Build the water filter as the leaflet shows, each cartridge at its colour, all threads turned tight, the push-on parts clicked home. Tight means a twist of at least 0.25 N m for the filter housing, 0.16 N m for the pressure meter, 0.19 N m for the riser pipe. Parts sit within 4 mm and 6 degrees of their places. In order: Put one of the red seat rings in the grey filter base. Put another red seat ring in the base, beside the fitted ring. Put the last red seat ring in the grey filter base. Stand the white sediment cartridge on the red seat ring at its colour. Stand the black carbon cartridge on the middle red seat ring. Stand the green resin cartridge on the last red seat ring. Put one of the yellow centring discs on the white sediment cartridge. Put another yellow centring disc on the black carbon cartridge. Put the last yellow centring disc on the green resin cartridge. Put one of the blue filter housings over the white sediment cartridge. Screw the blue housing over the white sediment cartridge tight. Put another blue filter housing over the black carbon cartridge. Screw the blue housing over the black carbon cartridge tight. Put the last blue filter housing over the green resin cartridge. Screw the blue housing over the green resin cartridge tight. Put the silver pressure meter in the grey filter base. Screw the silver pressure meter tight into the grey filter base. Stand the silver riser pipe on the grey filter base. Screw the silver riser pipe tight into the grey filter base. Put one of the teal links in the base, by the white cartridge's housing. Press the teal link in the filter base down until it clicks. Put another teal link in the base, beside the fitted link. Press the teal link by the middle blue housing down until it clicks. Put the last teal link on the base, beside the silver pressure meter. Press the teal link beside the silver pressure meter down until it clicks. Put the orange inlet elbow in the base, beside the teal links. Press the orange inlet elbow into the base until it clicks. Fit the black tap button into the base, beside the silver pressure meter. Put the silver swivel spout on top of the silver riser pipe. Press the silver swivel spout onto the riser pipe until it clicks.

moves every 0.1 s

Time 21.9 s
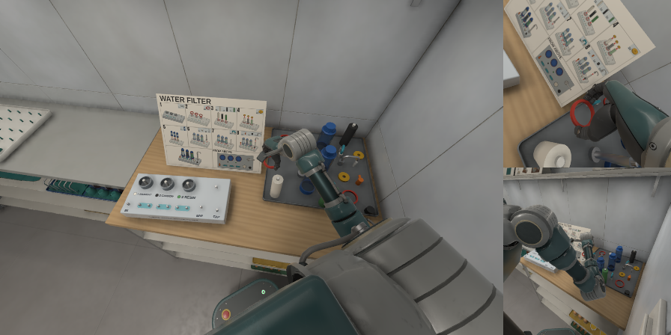C555 R513650363500600500458500591057t515510624i524582625m506582625r490543556l478542551e568626276 E473556

R444488502500484500500
R442494502500483500500
R442498501499483501500
R441500500499484501500
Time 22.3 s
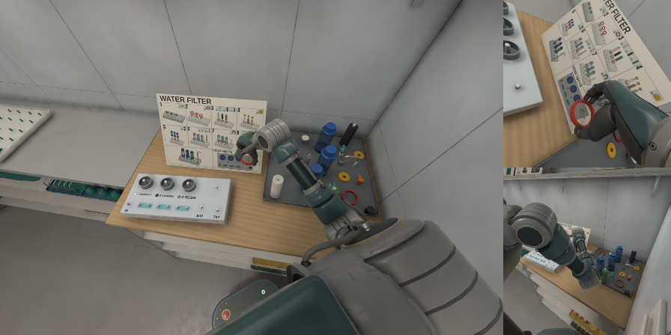C555 R491647363500600499438500579057t515510624i524582625m506582625r490543556l478542551e558626287 E473556

R441501499500484500500e464500521
R441501497501485500500
R441501495501486501500
R442501493500487501500
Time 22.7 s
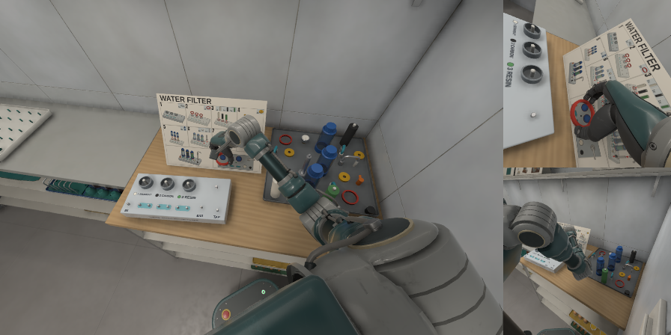C556 R470647363500600499425501566057t515510624i524582625m506582625r490543556l478542551e544625295 E473556

R442501492500489501500
R442500490500492500500
R442500488e467489514
R442501486e475484520
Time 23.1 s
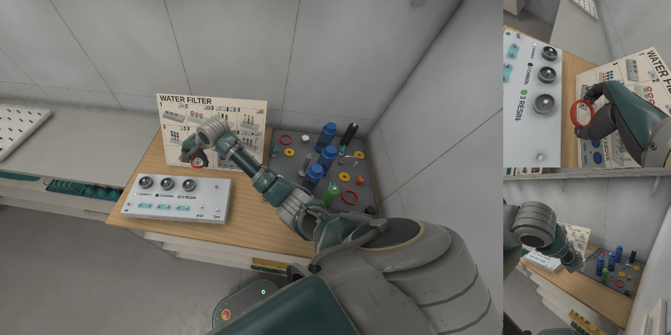C556 R444648359500600499416501554057t515510624i524582625m506582625r490543556l478542551e529622300 E473556

R443501486e478480524
R444502484e474479521
R444501483e466482511
R444503482
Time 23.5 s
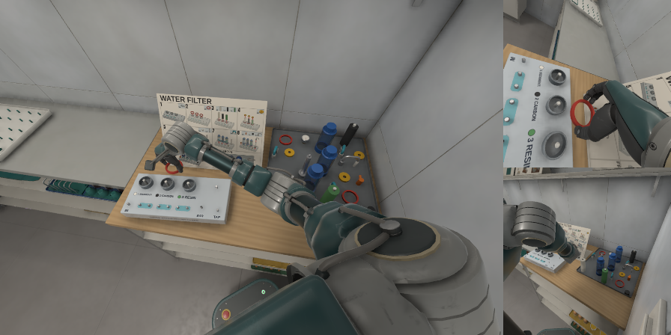C556 R425649353501600499416501554057t515510624i524582625m506582625r490543556l478542551e517614308 E473556

R444504481
R446508482501500501500i499495500m501494499e456485495
R449512482e461478501
R461515487e469476505
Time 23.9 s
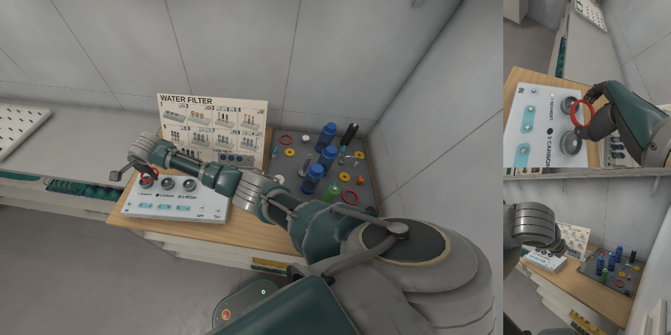C555 R400652346500600499416501554057t515510624i523582626m507582625r490543556l478542551e500608307 E473556

R476516492e480482504
R490514497e490490502
hold
hold
